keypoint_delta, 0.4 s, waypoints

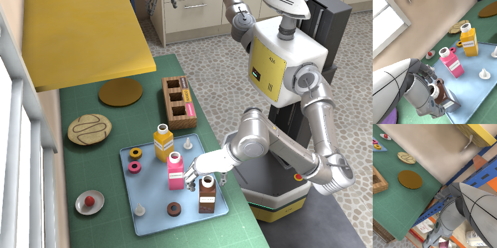R -105 751 1460, 0 100 0, -90 0 -44, 104, tips 9 -10 133, 25 112 135, 7 113 135, -11 113 131. L 58 857 608, 0 100 0, 100 0 -2, 69, tips 11 -7 134, 25 -94 136, 6 -92 135, -11 -92 131. Base. Camera 1815, 0 71 70, 100 0 0

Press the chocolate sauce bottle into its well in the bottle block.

R500500500500500500500500500 L500527500487500501513500500t501494500i500506500m500508500r500508500 B500500500
